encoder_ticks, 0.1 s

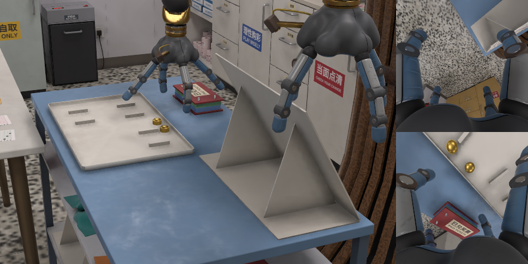R joints 76 53 -124 101 43 -70 141, 505 -327 64, 3 -1 -100, -11 -99 0, 156, tips 0 -91 179, 143 0 160, 0 85 179, -146 0 158. L joints -31 51 83 102 -52 -103 26, 614 452 298, 0 0 -100, 0 -100 0, 195, tips 0 110 179, 110 0 179, 0 -110 179, -110 0 179. Torso joints 665. Base. Camera 1329 1234 689, -46 -80 -38, -87 50 1
2917,2657,642,3201,2537,1250,3655,156,0,-91,179,143,0,160,0,85,179,-146,0,158,1701,2626,2990,3209,1456,877,2339,195,0,110,179,110,0,179,0,-110,179,-110,0,179,665,0,0,2048

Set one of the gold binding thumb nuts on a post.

2817,2630,715,3110,2573,1242,3635,138,0,-83,179,145,0,158,0,73,179,-146,0,157,1700,2625,2992,3209,1457,877,2339,195,0,110,179,110,0,179,0,-110,179,-110,0,179,667,0,0,2048
